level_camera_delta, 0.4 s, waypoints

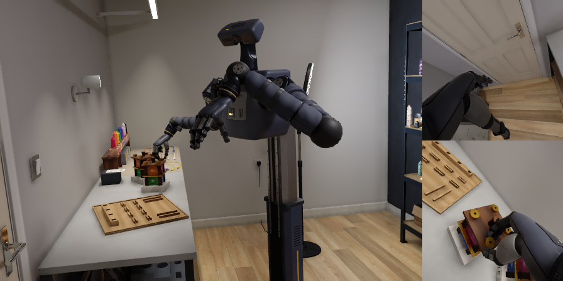R -315 445 2264, -1 100 -1, -88 -2 -47, 22, tips 15 28 124, 24 65 126, 6 66 125, -10 40 66, -22 39 60. L -14 189 1163, 0 100 0, 84 0 54, 96, tips 15 12 123, 21 -106 124, 4 -106 125, -13 -107 122, -28 -104 102. Base. Camera 625, -1 16 99, 100 6 0

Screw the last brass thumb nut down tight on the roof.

R501500500500510500482t501505499i499496499m500497499r500500497l501500497 L500500500
